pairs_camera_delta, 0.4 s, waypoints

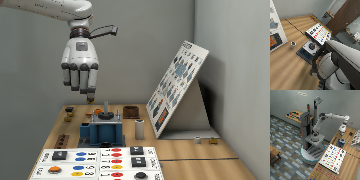R -139 33 1313, 0 98 20, 14 20 -97, 6, tips 25 46 155, 26 84 157, 9 64 89, -14 61 80, -31 60 72. Base. Camera 390, 0 -98 -19

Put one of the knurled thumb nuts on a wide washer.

position x=+14 y=+1 z=-57 rotation rx=-0.7 ry=+0.2 rz=-0.1 grip=-6 thumb thumb_x=+1 thumb_y=+9 thumb_z=-4 index index_x=+2 index_y=-9 index_z=-4 middle middle_x=+0 middle_y=+0 middle_z=+0 ring ring_x=+0 ring_y=+0 ring_z=+0 little little_x=+1 little_y=+0 little_z=+0 | base forward=+0 left=+0 turn_left=-0.1
